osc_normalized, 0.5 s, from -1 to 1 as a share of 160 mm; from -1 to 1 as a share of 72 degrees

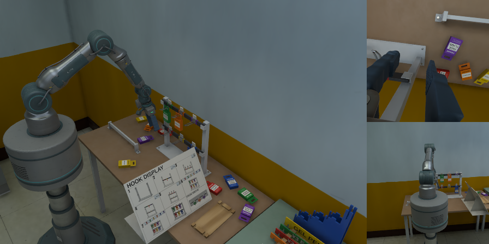R 541 -306 172, 11 -12 -99, 51 86 -5, 62. Base. Camera -760 -1264 1240, 73 41 -55, 50 -87 1

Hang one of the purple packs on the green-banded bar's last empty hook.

[0.234, 0.469, -0.377, 0.217, 0.337, -0.024, -0.37, 0.000, 0.000, 0.000]
